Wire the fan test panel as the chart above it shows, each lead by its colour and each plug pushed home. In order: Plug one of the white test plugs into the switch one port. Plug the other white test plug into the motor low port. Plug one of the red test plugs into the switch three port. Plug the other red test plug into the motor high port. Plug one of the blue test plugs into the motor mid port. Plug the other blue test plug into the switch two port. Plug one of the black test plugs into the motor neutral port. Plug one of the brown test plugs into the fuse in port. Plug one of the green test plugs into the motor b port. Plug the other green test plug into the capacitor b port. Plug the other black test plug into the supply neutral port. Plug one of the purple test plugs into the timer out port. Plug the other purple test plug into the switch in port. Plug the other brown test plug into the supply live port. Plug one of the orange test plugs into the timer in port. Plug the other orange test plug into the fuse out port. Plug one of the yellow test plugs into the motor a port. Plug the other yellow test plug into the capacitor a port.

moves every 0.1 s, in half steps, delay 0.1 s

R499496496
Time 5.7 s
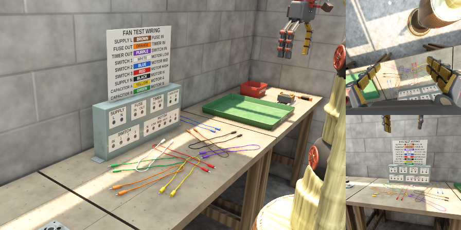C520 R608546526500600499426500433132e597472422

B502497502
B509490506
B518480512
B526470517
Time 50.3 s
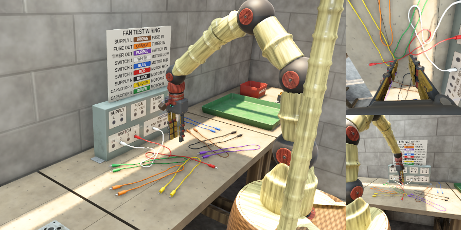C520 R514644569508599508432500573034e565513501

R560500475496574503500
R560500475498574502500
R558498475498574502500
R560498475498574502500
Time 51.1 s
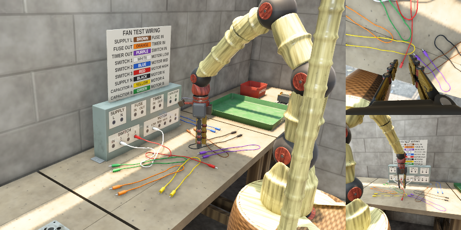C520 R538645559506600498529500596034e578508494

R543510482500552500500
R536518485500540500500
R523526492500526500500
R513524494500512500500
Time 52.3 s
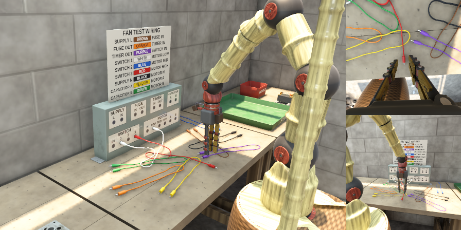C520 R547651555504600497562500578034e582508493

R504546499
R502548502500498500500
R504548499
R502542500
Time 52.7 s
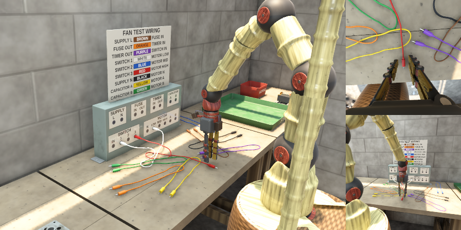C520 R547661555505600496562500579030e578511498

R502532498
R502520498
R502510498
R502504498
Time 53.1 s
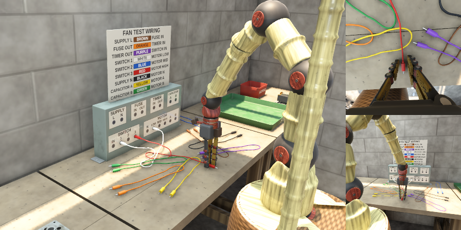C520 R547667555504600497562500579026e576514503

hold
hold
R502504498498500500474
hold
hold
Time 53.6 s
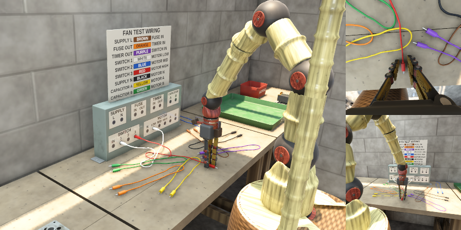C520 R547667555504600497562500578026e576514503

hold
hold
hold
hold
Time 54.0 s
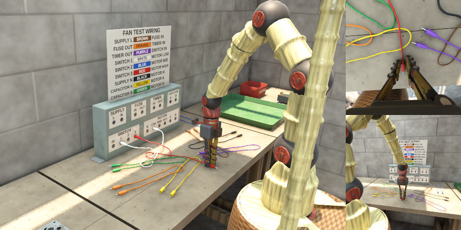C520 R547667556504600497562499578013e576514503

hold
hold
hold
R501490494
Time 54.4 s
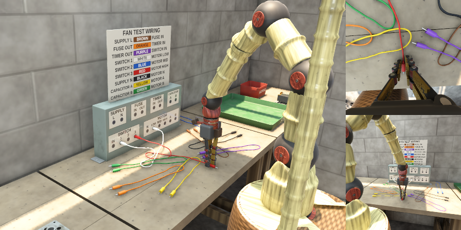C520 R547667556504600497562500578011e576514503

R501472494
R502446498500494500500
R502426500500486500500
R502420500500474500500
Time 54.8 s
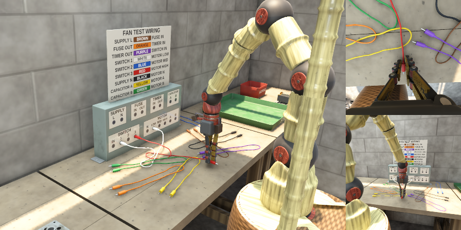C520 R547660555504600497560500580010e578512500

R500426500500458500500
R498434502500448498500
R496438509500444498500
R491442520500442498500
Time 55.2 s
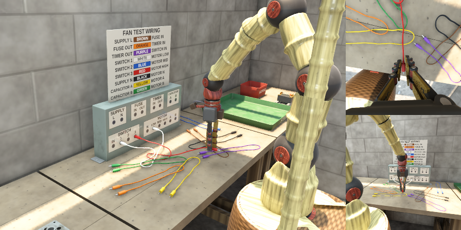C520 R547646556505600499533500594010e583507491

R489446528498442498500
R484454537500442498500
R482464544500442500500
R478476549500442500500
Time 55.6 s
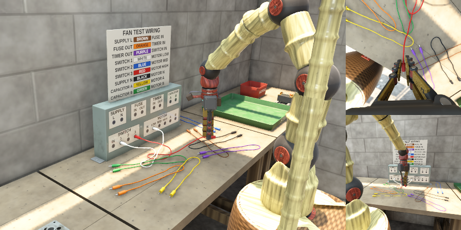C520 R544636562506600500492500600010e583505489

R479484553500444500500
R478492555502444500500
R478496555502442500500
R478500555502442500500
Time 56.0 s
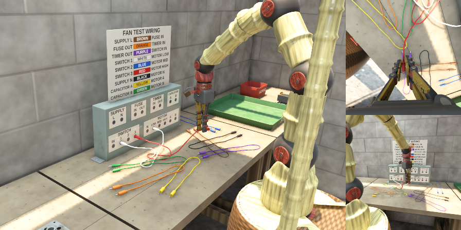C520 R539634574506600502454501589010e580506495

R478502555502442500500
R478502555502442500500
R477502553502442500500
R475502553502442502500
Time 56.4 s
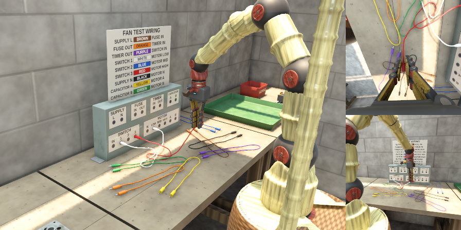C520 R534635585505600505422501562010e576510503

R475500553502442502500
R475500553500442500500
R475502553500442500500
R475502553502442500500
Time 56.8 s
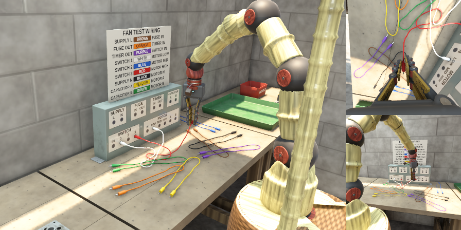C520 R529636597502600506403501526010e572513511

R477502553502442502500
R477500553502442502500
R477504553502442502500
R475506551502442500500
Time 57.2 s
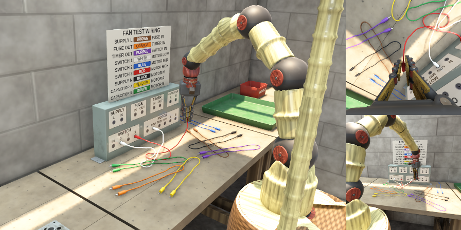C520 R524637608499600506401500485010e569518520

R474510549502442500500
R474516547502442500500
R474522545502442502500
R476530537502446502500
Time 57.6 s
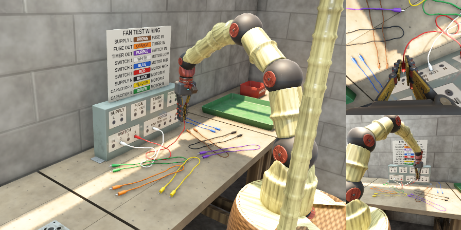C520 R518640619497600506416500446010e565525529

R478538526502450502500
R479544520502458502500
R475546519502470502500
R473540519502482500500
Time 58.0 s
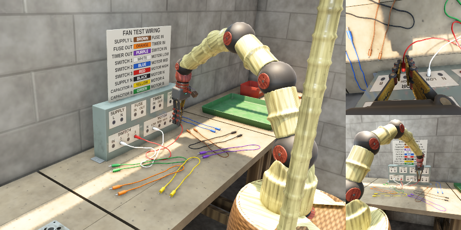C520 R514649625494600504438500422010e562533536

R473524517
R480506512
R491496504
R500494498500500502500
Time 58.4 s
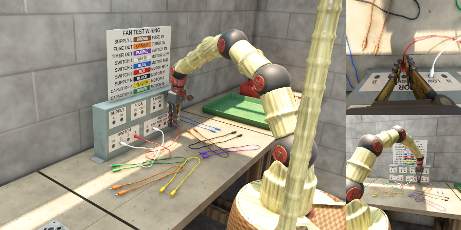C520 R509654629494600505442500419010e558539541

hold
hold
hold
R494496501
